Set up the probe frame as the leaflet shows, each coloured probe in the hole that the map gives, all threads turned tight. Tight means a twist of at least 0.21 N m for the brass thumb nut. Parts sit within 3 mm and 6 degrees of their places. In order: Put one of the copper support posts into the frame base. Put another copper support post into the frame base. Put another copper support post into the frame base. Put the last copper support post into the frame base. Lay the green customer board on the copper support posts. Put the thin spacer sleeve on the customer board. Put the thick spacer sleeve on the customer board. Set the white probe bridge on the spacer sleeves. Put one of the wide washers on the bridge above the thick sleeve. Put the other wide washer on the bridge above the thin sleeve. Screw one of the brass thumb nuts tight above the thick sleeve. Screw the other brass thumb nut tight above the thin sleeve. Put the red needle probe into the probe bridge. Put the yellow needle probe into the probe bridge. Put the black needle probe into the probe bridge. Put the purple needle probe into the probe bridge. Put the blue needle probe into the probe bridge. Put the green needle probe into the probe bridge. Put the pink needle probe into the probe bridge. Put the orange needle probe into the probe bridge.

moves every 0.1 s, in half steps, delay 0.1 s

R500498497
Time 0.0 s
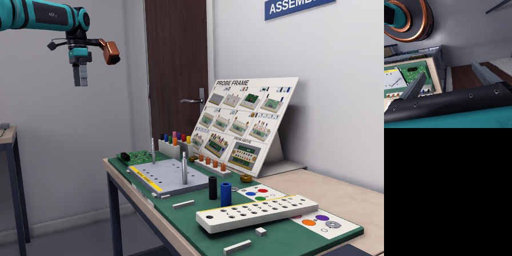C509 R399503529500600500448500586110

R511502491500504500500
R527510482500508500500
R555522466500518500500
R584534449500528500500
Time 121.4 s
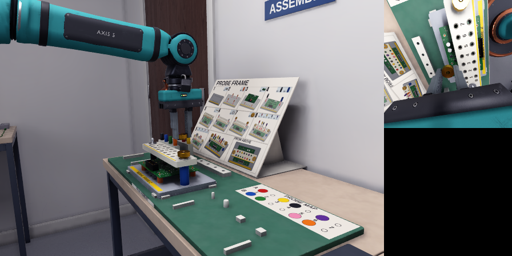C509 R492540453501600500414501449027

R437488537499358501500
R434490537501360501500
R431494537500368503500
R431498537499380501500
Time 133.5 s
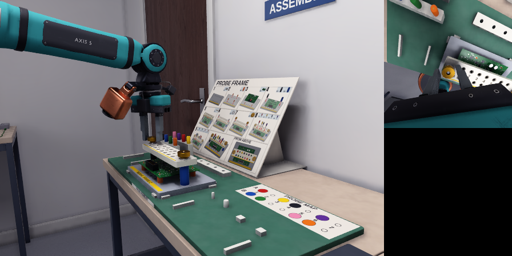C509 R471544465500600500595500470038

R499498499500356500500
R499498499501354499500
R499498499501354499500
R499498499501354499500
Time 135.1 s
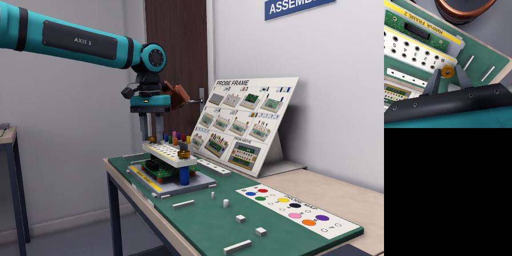C509 R471544465500600500402500520038

R499498499501354501500
R499498499500354500500
R499498499500356500500
R499498499500356500500
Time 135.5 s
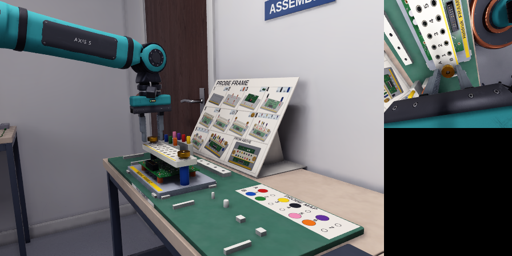C509 R471544465500600500418500443038

R499498499499354501500
R499498499499354501500
R499498499500356500500
R499498499500386500500
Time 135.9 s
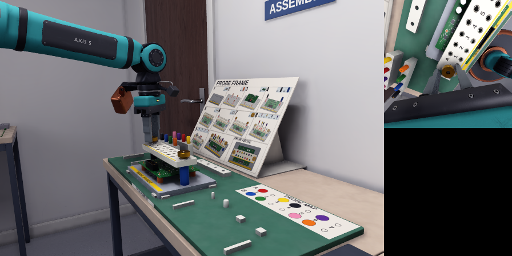C509 R471544465500600500485500401038

R499498499500432500462
R499498499500502500500
R499498499500568500500
R500498500500614500500
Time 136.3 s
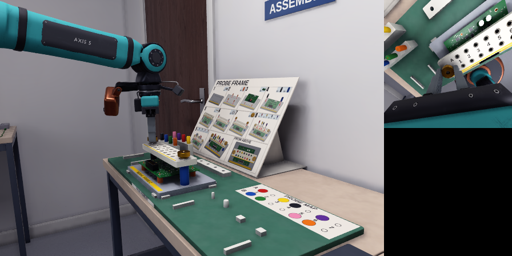C509 R471544465500600500501500400027

R500498500500636500500
R500498500500644500500
R500498500500646500500
R499498499500646500500
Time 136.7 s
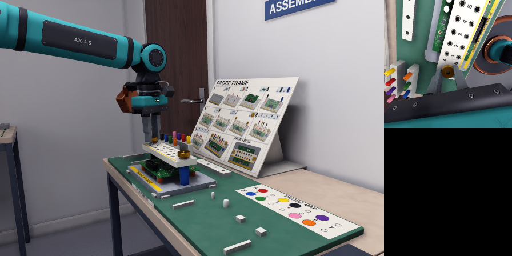C509 R471544465500600500431500428027

R499498499500646500500
R499498499500646500500
R499498499500646500500
R499498499500646500500
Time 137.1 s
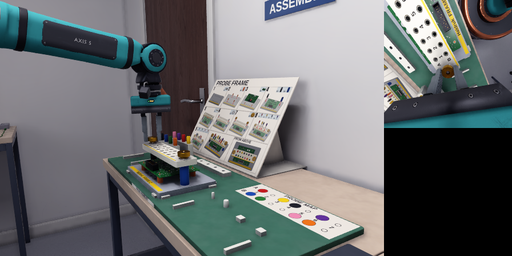C509 R471544465500600500400500490027

R499498499500646500500
R499498499500646500500
R499498499500646500500
R499498499500646500500
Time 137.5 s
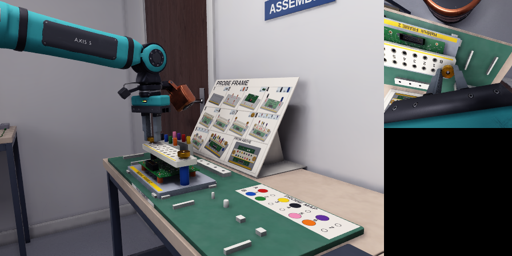C509 R471544465500600500432500573027

R499498499500646500500
R497498500500646500500
R497498500500644500500
R497498500500644500500
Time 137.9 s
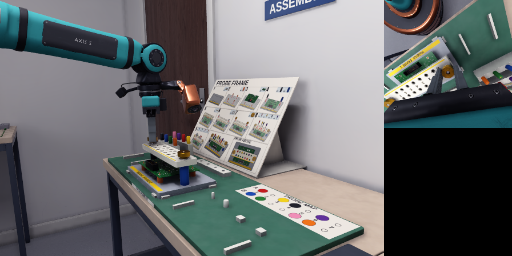C509 R471544465500600500506500600027

R497498500500646500500
R499498499500646500500
R499498499500646500500
R500498500500646500500
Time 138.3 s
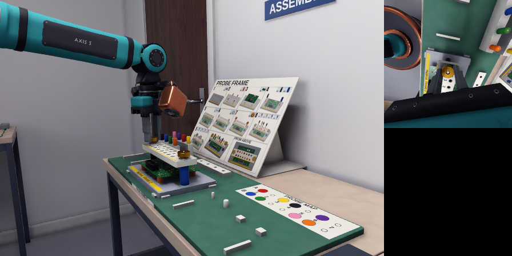C509 R471544465500600500576500565027

R499498501500646500500
R499498501500646500500
R499498501500646500500
R499498501500646500500
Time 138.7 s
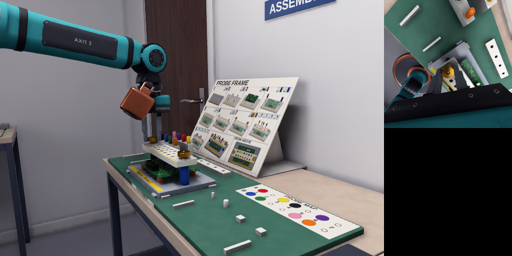C509 R471544465500600500599500489027

R499498501500626500500
R500498500500582500500
hold
R500498500500514500500
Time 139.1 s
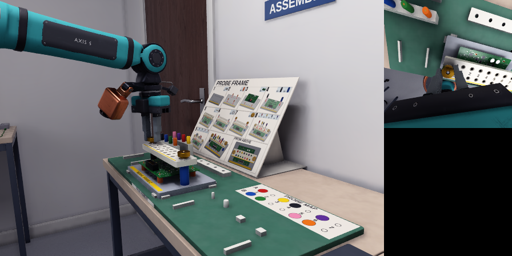C509 R471544465500600500580500440027

hold
hold
hold
R499498501500454500511
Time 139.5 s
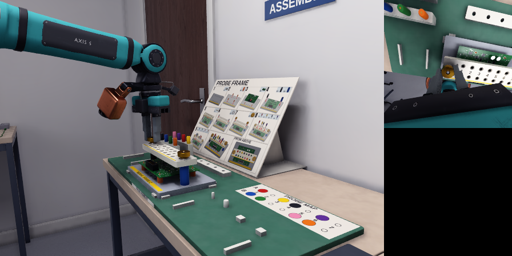C509 R471544465500600500578500437027

R499498501500408500500
R499498499500372500500
R497498497500360500500
R497498497500356500500
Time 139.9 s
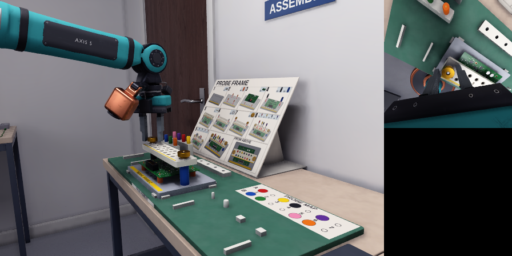C509 R471544465499600500599501489038

R499498499499354499500
R499498499500354497500
R499498499501354499500
R499498499500354500500
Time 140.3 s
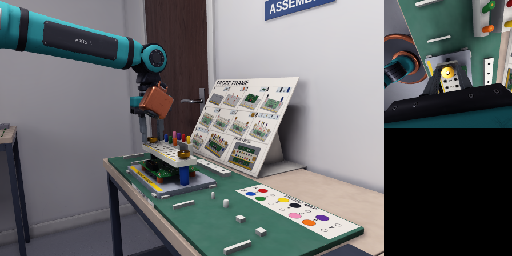C509 R471544465500600500582500557038

R499498499500354500500
R499498499500354500500
R499498499501354499500
R499498499501354499500
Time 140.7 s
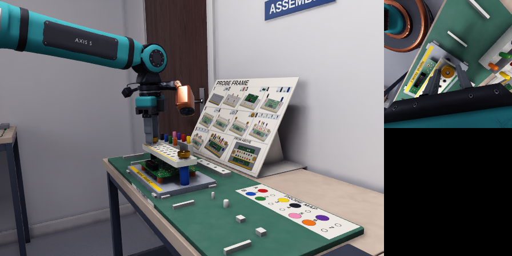C509 R471544465500600500505500600038

R499498499501354499500
R499498499500356500500
R499498499500356500500
R499498499500356500500
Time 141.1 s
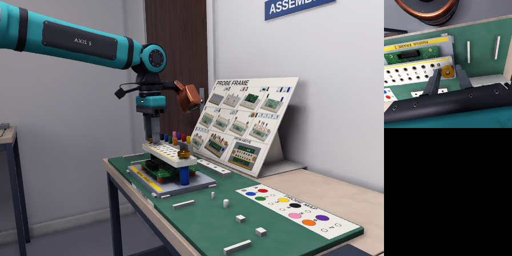C509 R471544465500600500431500573038

R499496499500354500500
R499496499500354500500
R499498499500354500500
R499498499501354501500
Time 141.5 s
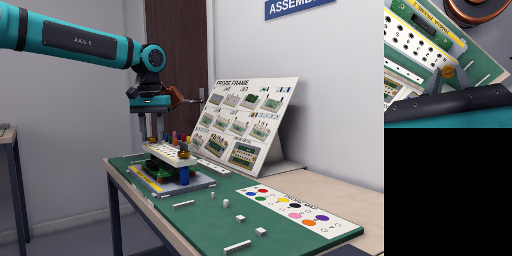C509 R471544465500600500400500500038

R499498499501354501500
R499498499500354500500
R499498499500354500500
R499498499499354501500
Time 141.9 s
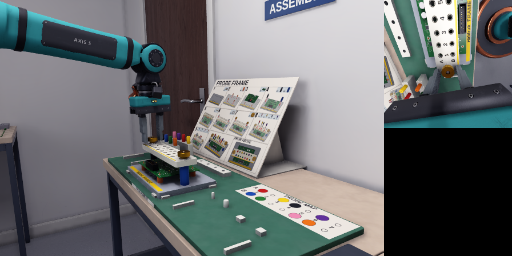C509 R471544465500600500431501428038

R499498499499354501500
R500498500499356501500
R499498499500388500500
R499498499500432500462
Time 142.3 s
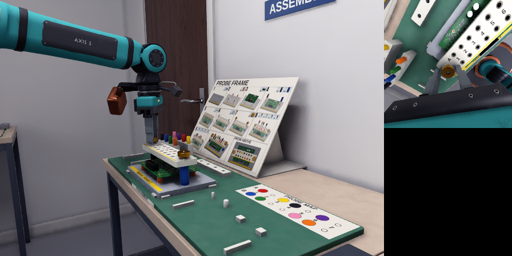C509 R471544465500600500494500400038

R499498499500502500500
R499498499500566500500
R500498500500614500500
R500498500500636500500
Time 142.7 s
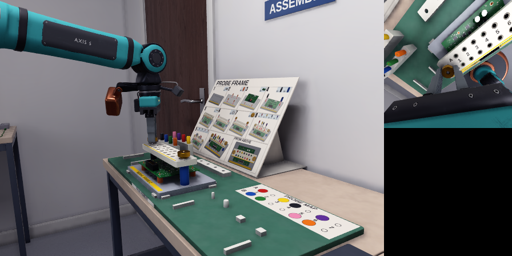C509 R471544465500600500484500401027

R500498500500644500500
R500498500500646500500
R499498499500646500500
R499498499500646500500
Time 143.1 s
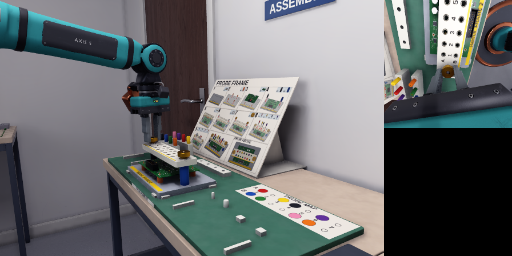C509 R471544465500600500418500443027

R499498499500646500500
R499498499500646500500
R499498499500646500500
R499498499500646500500
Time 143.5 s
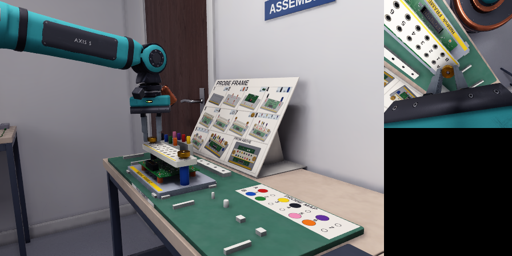C509 R471544465500600500401500510027

R499498499500646500500
R499498499500646500500
R499498499500646500500
R499498499500646500500
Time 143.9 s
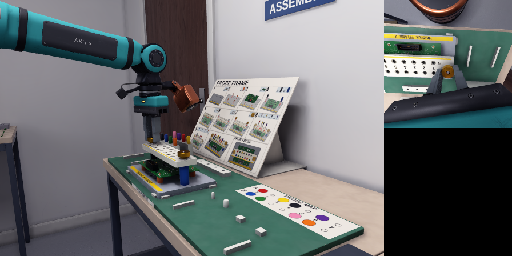C509 R471544465500600500439500579027

R499498499500646500500
R497498500500646500500
R497498500500646500500
R497498500500646500500
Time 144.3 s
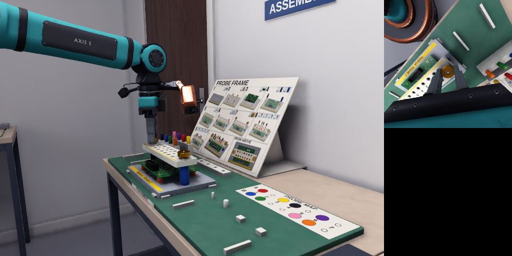C509 R471544465500600500516500599027

R499498499500646500500
R499498499500646500500
R499498499500646500500
R497498500500644500500
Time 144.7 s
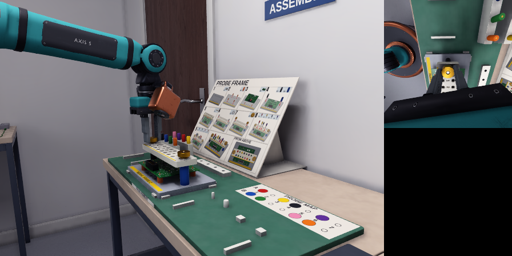C509 R471544465500600500583500556027

R499498501500644500500
R499498501500646500500
R499498501500646500500
R500498500500626500500
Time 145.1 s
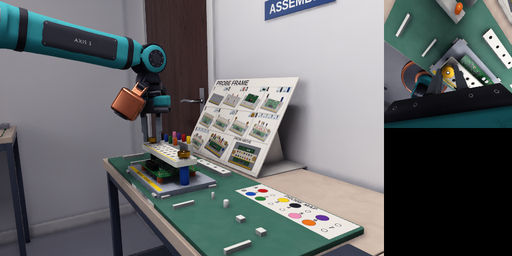C509 R471545465500600500598500479027

R500498500500582500500
hold
R500498500500514500500
hold
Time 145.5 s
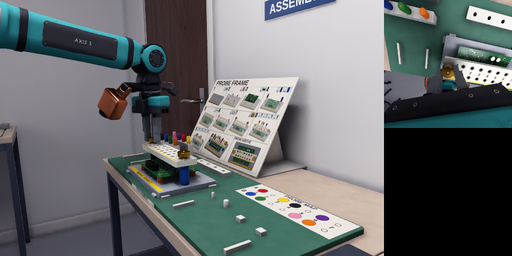C509 R471545465500600500579500438027

hold
hold
R499498501500454500511
R499498501500408500500
